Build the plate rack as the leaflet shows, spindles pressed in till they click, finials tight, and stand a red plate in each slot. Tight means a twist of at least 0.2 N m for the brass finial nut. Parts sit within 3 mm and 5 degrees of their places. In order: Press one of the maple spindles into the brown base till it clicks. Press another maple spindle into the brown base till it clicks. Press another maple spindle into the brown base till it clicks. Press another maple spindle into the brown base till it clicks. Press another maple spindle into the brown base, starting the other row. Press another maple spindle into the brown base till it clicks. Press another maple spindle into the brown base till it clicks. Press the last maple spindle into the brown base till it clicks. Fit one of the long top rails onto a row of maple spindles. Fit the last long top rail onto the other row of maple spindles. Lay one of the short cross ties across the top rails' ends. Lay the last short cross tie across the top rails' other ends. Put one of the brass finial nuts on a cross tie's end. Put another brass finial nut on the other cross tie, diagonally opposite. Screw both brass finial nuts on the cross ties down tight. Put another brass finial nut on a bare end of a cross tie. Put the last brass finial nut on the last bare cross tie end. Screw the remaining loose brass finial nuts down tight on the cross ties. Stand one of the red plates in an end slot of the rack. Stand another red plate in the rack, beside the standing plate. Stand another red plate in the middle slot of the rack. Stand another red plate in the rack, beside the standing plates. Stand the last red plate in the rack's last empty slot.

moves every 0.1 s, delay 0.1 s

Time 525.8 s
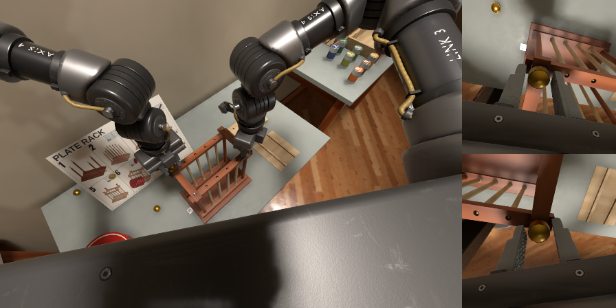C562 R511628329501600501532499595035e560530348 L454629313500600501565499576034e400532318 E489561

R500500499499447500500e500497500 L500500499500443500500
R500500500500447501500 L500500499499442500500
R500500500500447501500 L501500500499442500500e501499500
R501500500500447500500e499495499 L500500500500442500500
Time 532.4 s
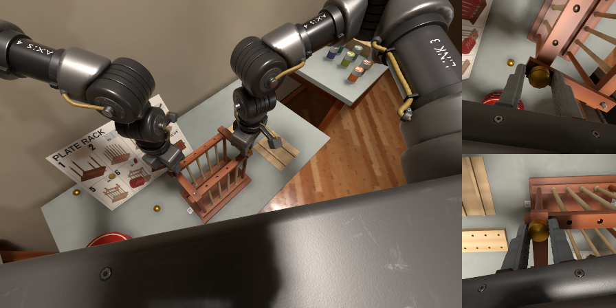C562 R511629329500600500442500419026e562535349 L454629313500600500586500449035e401530318 E489561

L500499499500500500466
hold
hold
hold
L500500500
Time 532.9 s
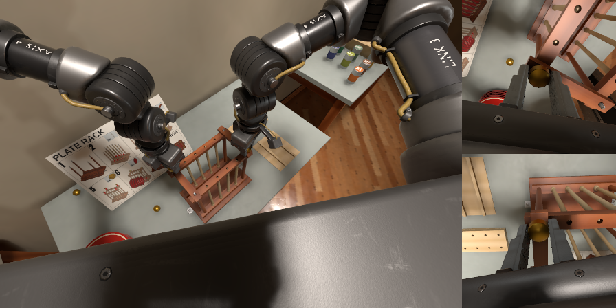C562 R511628329500600500442500419026e562535349 L454628313500600500587500450026e401530318 E489561

hold
L500500500501504500500
L500500500501520500500
L500500500500534500500
L500500500500527500500
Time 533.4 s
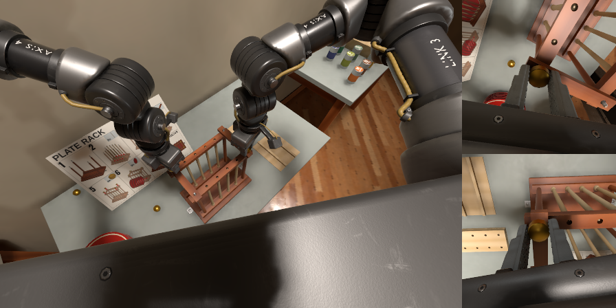C562 R511628329500600500442500419026e562535349 L454628313500600501581500441025e401530318 E489561

L500500500500513500500
hold
hold
R501499500500501500514 L500500500500501500515
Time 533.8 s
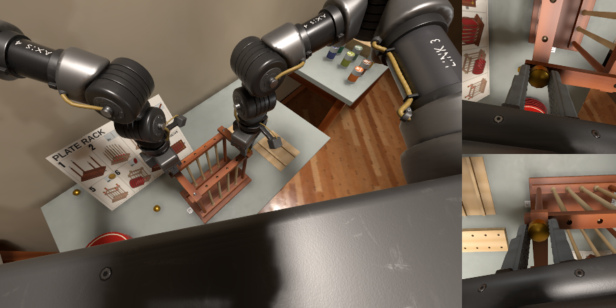C562 R511628329500600500442500419026e562535349 L454628313501600500565500424025e400530318 E489561

hold
hold
hold
R499499500 L500499500
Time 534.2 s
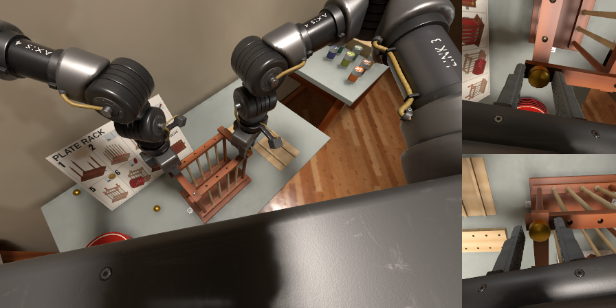C562 R511628329500600500441500419040e563535349 L454628313500600500564500423040e400531318 E489561

R499492499 L500491499
R500482499500499500500e498476496 L500482499
R501471500500495500500e501461493 L500471500
R501464501500491500500e502459490 L500464500
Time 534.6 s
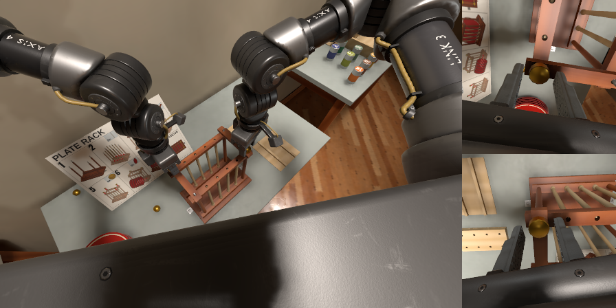C562 R511625329500600500441500419040e563531348 L454625313501600500564500423040e400528317 E489561

R502468501500489500500 L499468501
R501478501500489500500 L499478501
R501490501499492500500 L499489501
hold
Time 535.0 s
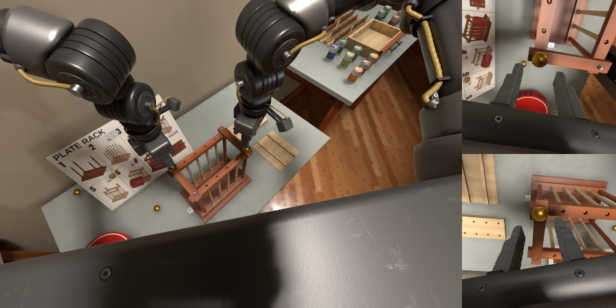C562 R512613330500600501453501412040e565519346 L454613314501600501564500423040e398518314 E489561

R500500501
hold
hold
hold
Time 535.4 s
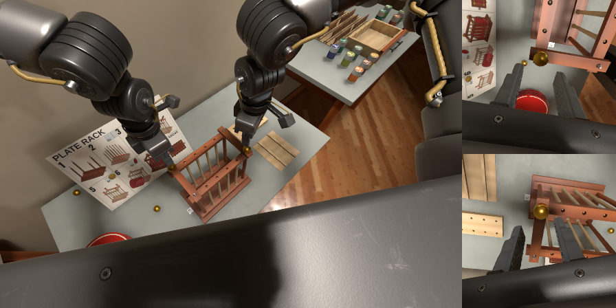C562 R512612329500600500456500410040e565518345 L453612313501600500564500423040e398517313 E489561

hold
R500501500 L500501500
hold
hold
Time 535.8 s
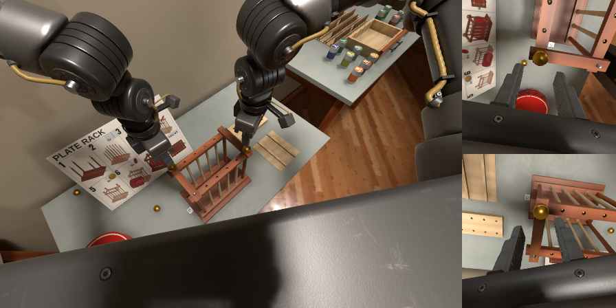C562 R512612330500600500456500410040e565518345 L453612313501600500564500423040e398517313 E489561

R500500499
hold
hold
L501500500 B500500494
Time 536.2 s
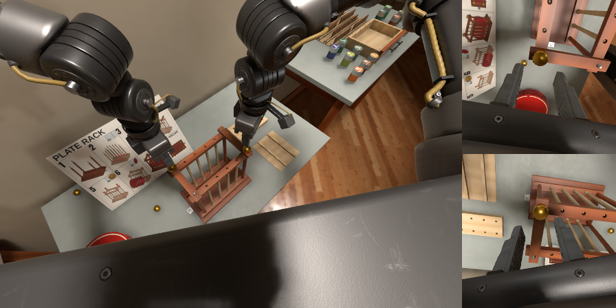C562 R512612329500600500456500410040e565518345 L453612313501600500564500423040e398517313 E489561

B500500481
R501500500 B500500464
B500500456
B500500461
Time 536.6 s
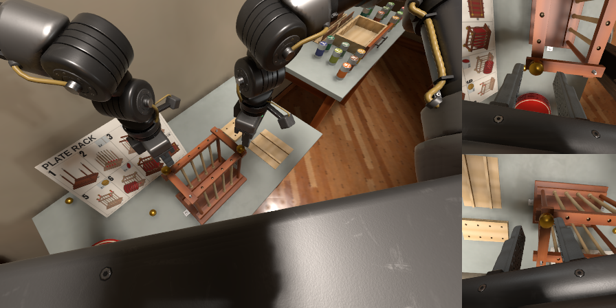C562 R512612329500600500456500410040e564518346 L454612313501600500564500423040e398517312 E489561

R502500500 B500500476
hold
R495499499
hold
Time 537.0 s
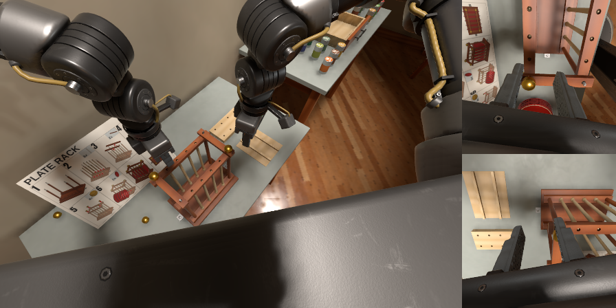C562 R511612329499600500456500410040e564518345 L453612313500600500564500423040e397517313 E489561

R499500500
hold
hold
hold
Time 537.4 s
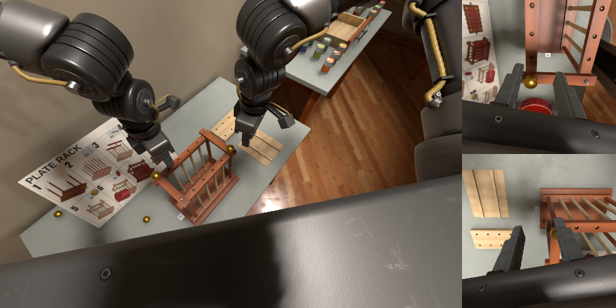C562 R512612329500600500456500410040e565518345 L454612313501600500564500423040e398517313 E489561

hold
hold
hold
E503500
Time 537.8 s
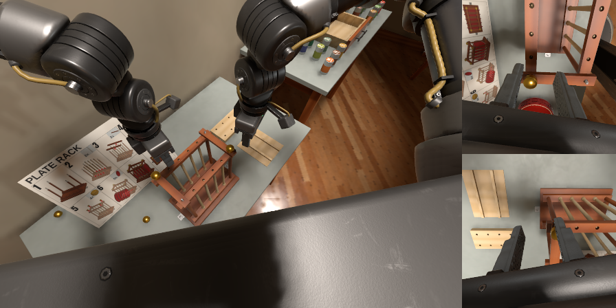C562 R512612329500600500456500410040e565518345 L454612313501600500564500423040e399517313 E489561

E521497
E552492
E585487
E606484
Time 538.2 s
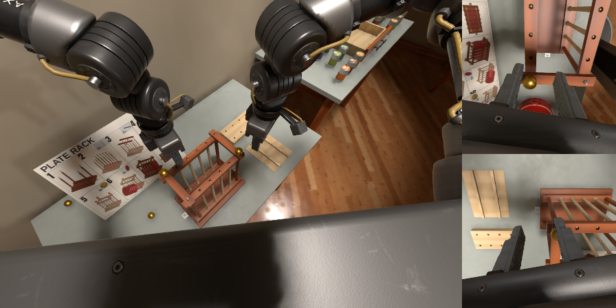C561 R523613327500600500445500416040e577519336 L463613318501600500554500416040e408517325 E496560

E609484
E591487
E559492
hold
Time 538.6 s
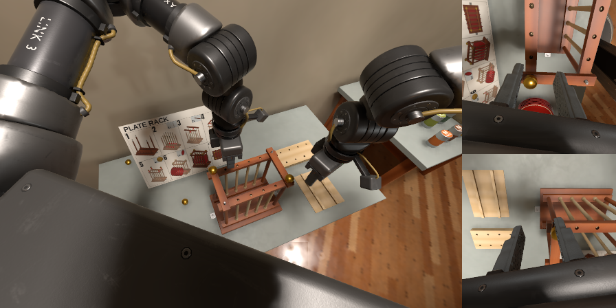C557 R558613307500600500415500447040e612519292 L500613324501600500514500401040e453518353 E521557

hold
hold
hold
hold
hold
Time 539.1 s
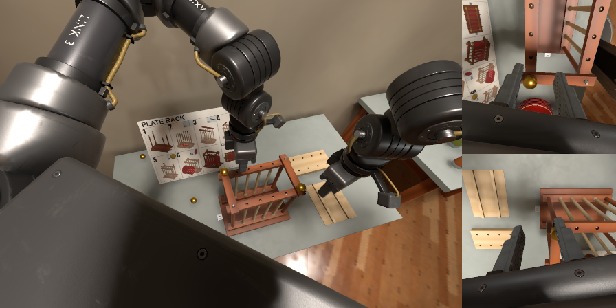C557 R563614303500600500412500453040e615519285 L506614324501600500507500400040e461518356 E525556

R509500495 L490500505500495500505
R520500490 L478501511500489500500
R534500484 L463502518500481500500
R542499480 L454502522500476500500
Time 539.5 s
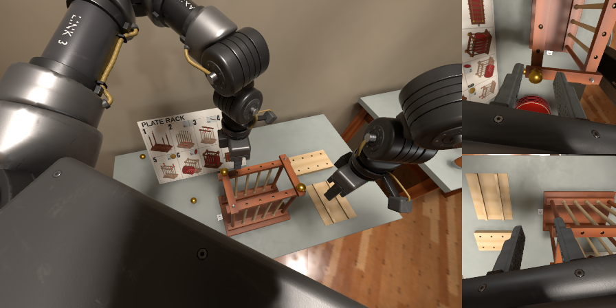C557 R568614300500600500412500453040e618520282 L500614327501600500517500402045e456519357 E525556

R547499477 L449503524500474500500
R549500477e537501454 L448503525500474500500e435504498
R549500477 L448502525500474500500
R550499477 L448502525500473501500
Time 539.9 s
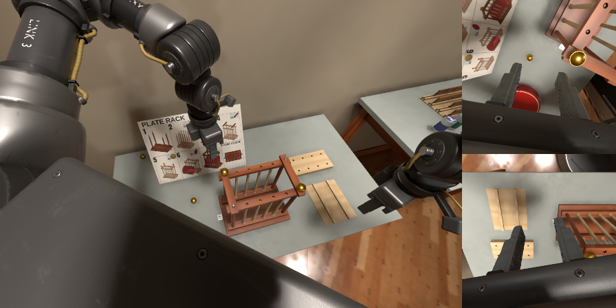C557 R587614292499600500412499453040e634521265 L480615337501600500552499414045e431521358 E525556

R550500476 L447503525500473501500
R549500477 L448502525500474500500
R548500477500500499500e519505448 L448502526500474500500
R546500478e512498452 L448503526500473501500e448510475
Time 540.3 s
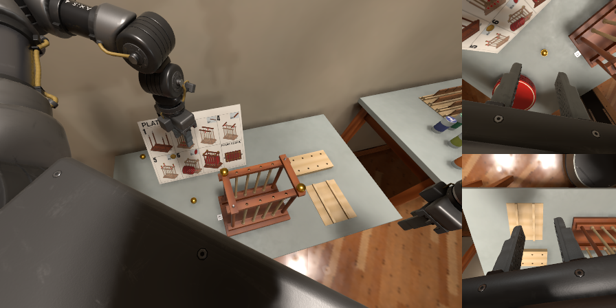C557 R608614282499600500412499453040e646524243 L458616347501600500580499440045e404526352 E525556

R536499483e507497464 L448503525500473501500
R524499489 L448502526501474501500
R512500495 L448503527501474501500
R504500499 L447503527500473501500
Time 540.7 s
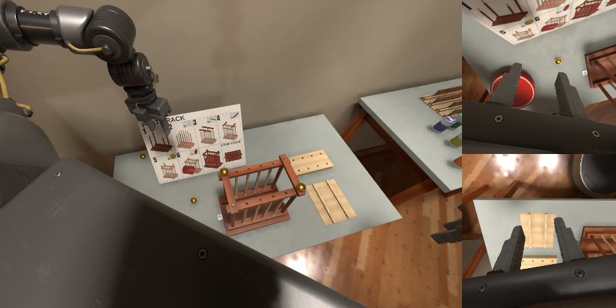C557 R621614276500600500412500453040e650524228 L437617358501600500596499474045e383531341 E525556

L447503527500473500500
L448503527501474501500
L448502526501474501500
L449503526500473501500e488505487
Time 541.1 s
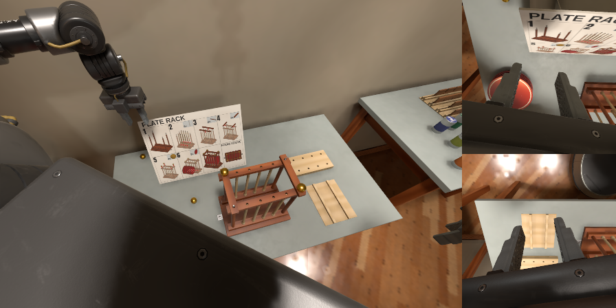C557 R622613276500600500412500453040e651525226 L416619368501600500599499511045e372538331 E525556

L451510525500472501500e492503491
L454519525501471501500
L462532521501471501500
L470544517501471501500
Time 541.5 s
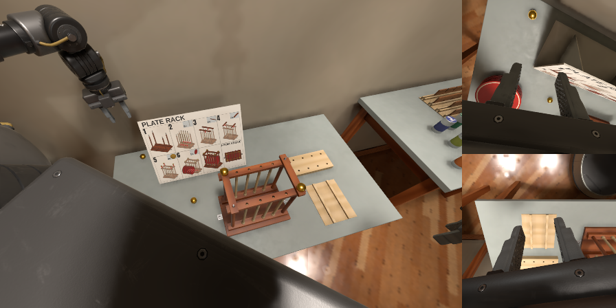C557 R621613276500600500412500453040e650525227 L396624377501600499587499549045e367541327 E525556

L477551513501473501500e507517510
L499501500499499499500
L499501499
hold
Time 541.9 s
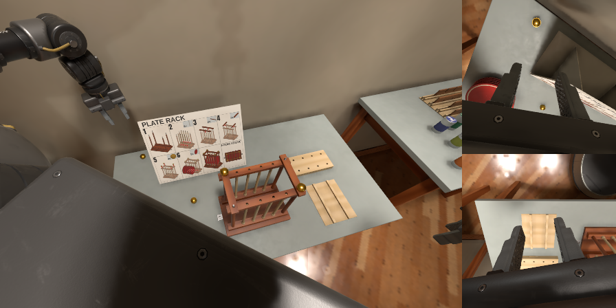C557 R621613276500600500412500453040e650525227 L393628379501600500583500556045e367542327 E525556

hold
hold
L499503498499492499500
L497507496499481499500
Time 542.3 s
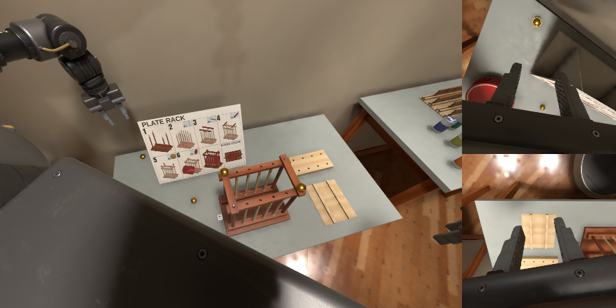C557 R622613276500600500412500453040e651525227 L393628378501600500582499557045e367542327 E525556

L494513493498468498500
L492517492498460496500
L491520492498455495500
L490522492498453495500
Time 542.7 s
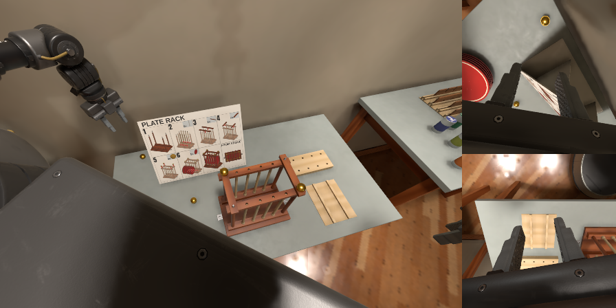C557 R621613276500600500412500453040e650525227 L390633376506600498547499588045e365545325 E525556

L492525494499454495500
L494529497501454495500
L495536500502454495500
L496542502504453494500
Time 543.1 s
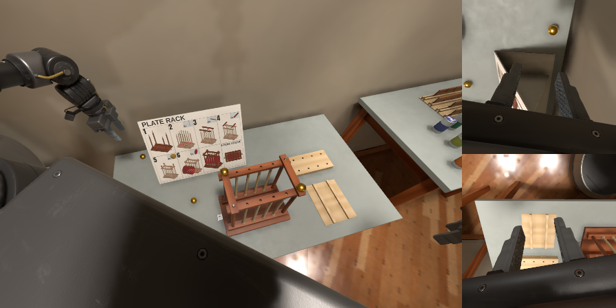C557 R621613276500600500412500453040e651525227 L387645374512599504482498598045e362549319 E525556

L496545504505454494500
L495546504505453494500
L495544505505455494500e505512506
L495541504505457494500e507515507
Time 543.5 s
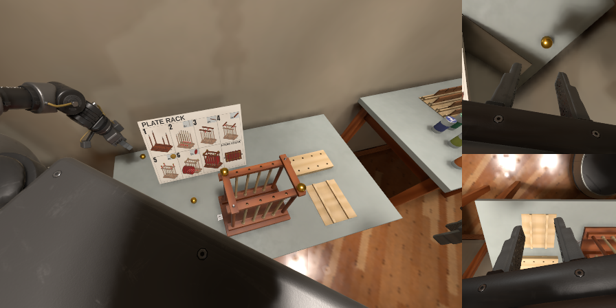C557 R622613276500600500412500453040e651524227 L385663375513598518425497567045e362553319 E525556

L497533503504466496500e507514507
L498523501503476497500
L499512501502488498500
hold
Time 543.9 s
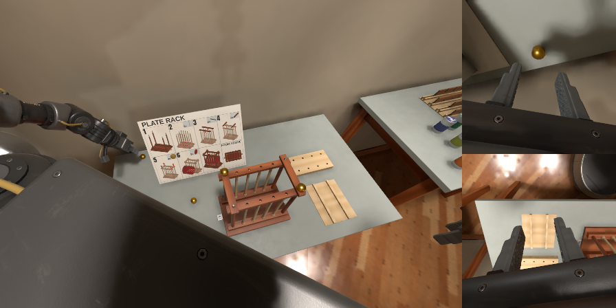C557 R621613276500600500412500453040e651525227 L384676376508596527404500529045e364558322 E525556

hold
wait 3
L500500501
hold
hold
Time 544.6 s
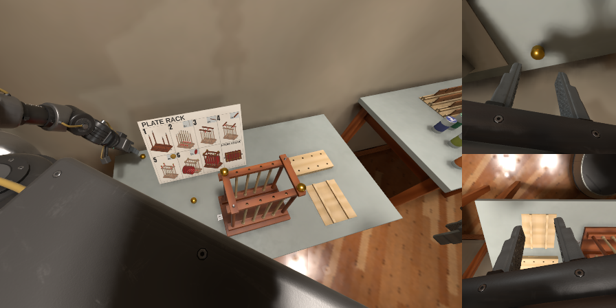C557 R621613276500600500412500453040e651525227 L384676377508596528404500528045e364559322 E525556

hold
L502508502
L503517505500499500500
L504528508
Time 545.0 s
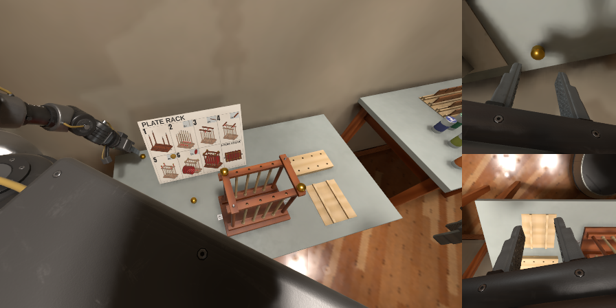C557 R621613276500600500412500453040e651525227 L384678378508596528404500528045e365559323 E525556

L505534511
L505534510
L503529508
L502522506
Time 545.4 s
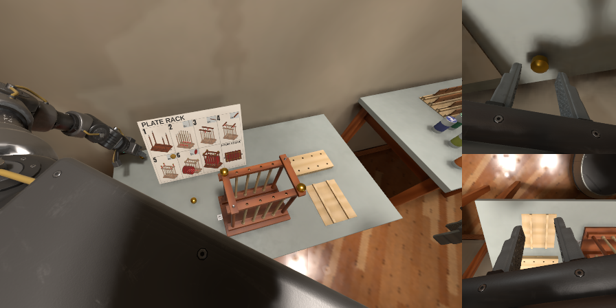C557 R621613276500600500412500453040e650524226 L386691381508596528404500527045e373568330 E525556

L502516504501500501460
L501509502501500501460
L500504502500500500460
L499501501500500500470
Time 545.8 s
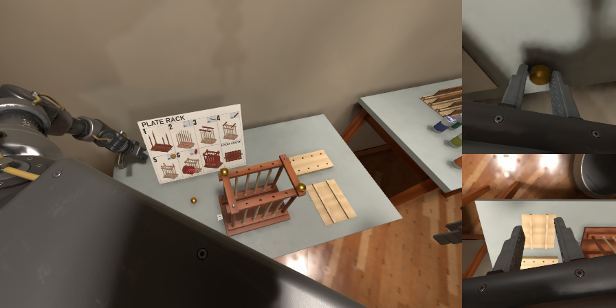C557 R621613276500600500412500453040e651525227 L387697383508596528404500527027e378575333 E525556

hold
hold
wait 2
L497500493
L495499486
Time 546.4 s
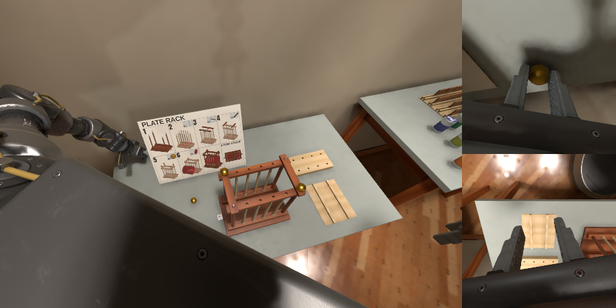C557 R621613276500600500412500453040e650525227 L387697383508596529404500527026e378575333 E525556

L493499482
L493499482
L493500483
L495501486
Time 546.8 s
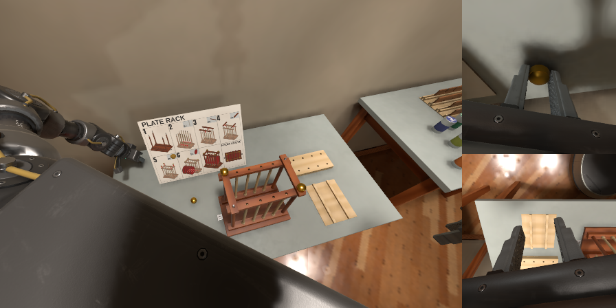C557 R621613276500600500412500453040e651525227 L384697377507596528404499527026e374573330 E525556

L497501492
L499501497500500500510
hold
hold
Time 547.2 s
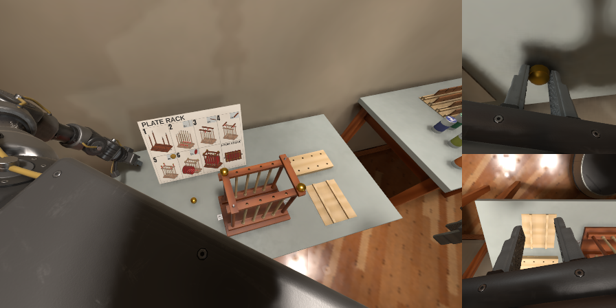C557 R621613276500600500412500453040e650524227 L383697373508595529404500527026e372573328 E525556

hold
hold
hold
L500499500496500501500
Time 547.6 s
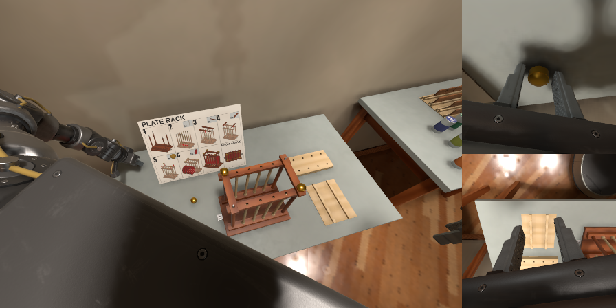C557 R621613276500600500412500453040e651525227 L383697373508596528404500527036e373573328 E525556

L500500500491500502500
L500501501485500504500
L500501500482500505500
L501500500484500504500
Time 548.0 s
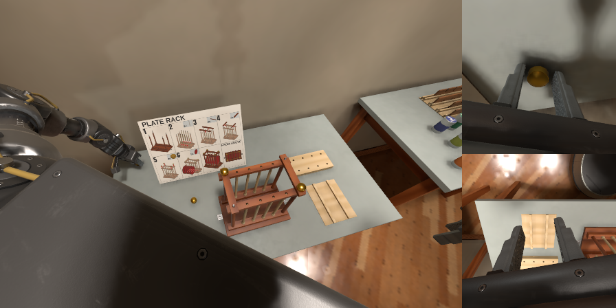C557 R621613276500600500412500453040e651525227 L383697373504599514404500527036e376573332 E525556

L500499500488500503500
L500500500493500502500
L500501500498500501464
hold
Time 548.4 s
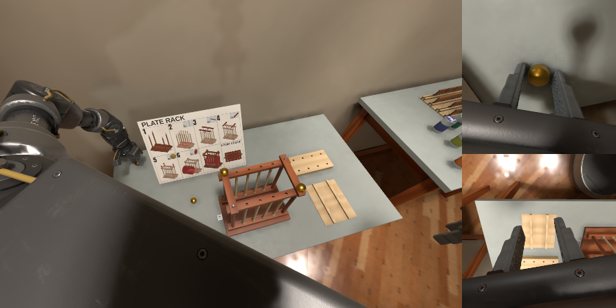C557 R621613276500600500412500453040e650524227 L383697373501600500404501527036e383575337 E525556

hold
hold
hold
hold
L500489499
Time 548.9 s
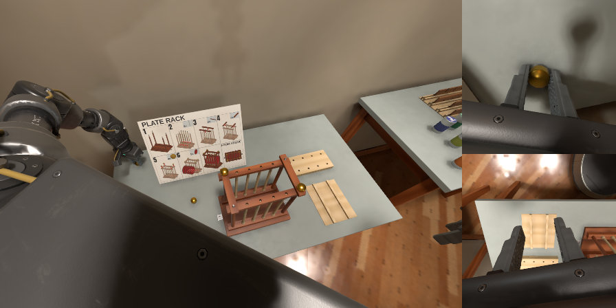C557 R621613276500600500412500453040e651524227 L383698373500600500404500527026e383576338 E525556

L500477497
L500463489
L501455480
L503451474499500500500
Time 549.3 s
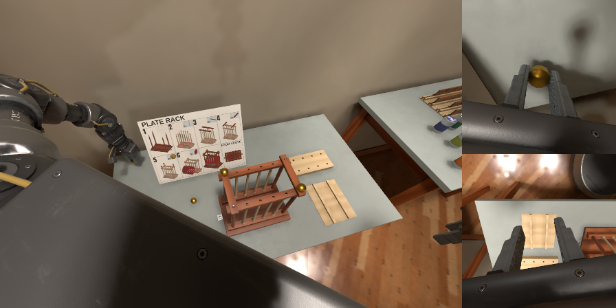C557 R621613276500600500412500453040e651525226 L383687370500600501404500527026e377569335 E525556

L506451472
L515453475499502500500
L523455478499504500500
L532457483499506500500
